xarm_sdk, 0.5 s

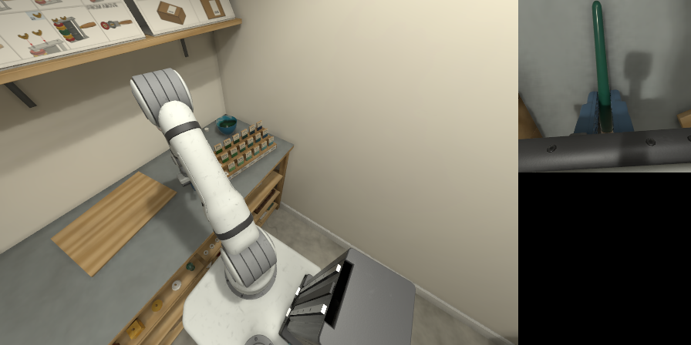R 520 -152 854, 2 -1 -100, 31 95 0, 14. Base. Camera -32 87 1574, 37 -53 -76, -82 -57 0
arm.set_servo_cartesian([520.0, -152.2, 854.3, -179.7, 1.5, 161.7])
arm.set_gripper_position(109)
base.move(0.0, 0.0, 0.0)

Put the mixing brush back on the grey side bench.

arm.set_servo_cartesian([520.1, -152.2, 854.0, -179.7, 1.5, 161.7])
arm.set_gripper_position(349)
base.move(0.0, -0.1, 0.0)
